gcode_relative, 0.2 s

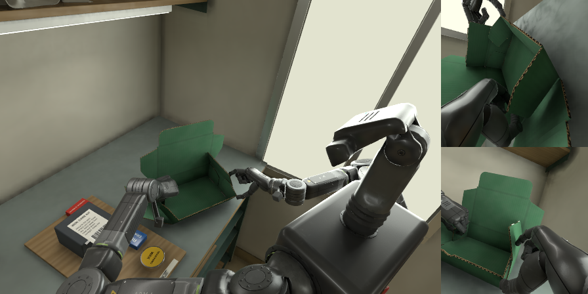R 421 -110 930, 50 48 -72, 82 -1 57, 48, tips 15 4 124, 14 91 124, 6 43 74, -10 40 66, -22 39 60. L 542 123 881, 54 -4 -84, 5 100 -1, 0, tips 18 -37 105, 19 -51 108, 7 -45 63, -10 -43 56, -22 -42 50. Base. Camera -60 448 1621, 59 -56 -58, -60 -79 14

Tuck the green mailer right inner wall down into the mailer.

T1 G91 G1 X-0.2 Y12.1 Z-3.0 A4.2 B-5.7 C-0.8 S47.1
T1 M100 (index) 1.3 -0.3 -0.4
